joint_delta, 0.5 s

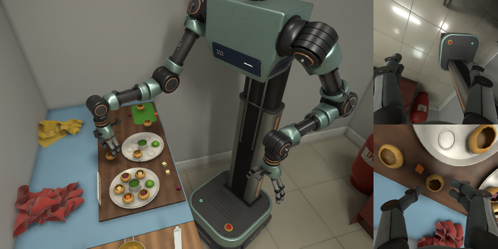R joints 28 6 65 6 -94 -103, 566 -290 67, 0 0 -100, -18 98 0, 54, tips 0 -36 146, 12 35 147, -12 35 147. L joints -43 13 130 10 -86 98, 190 270 43, 0 0 -100, 0 -100 0, 126, tips 0 75 145, 12 -74 147, -12 -74 147. Torso joints 808. Base. Camera 816 551 859, -50 -60 -63, -77 64 -1

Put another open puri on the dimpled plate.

R505501478500520495501t500500500i500500500m500501500 B500500500
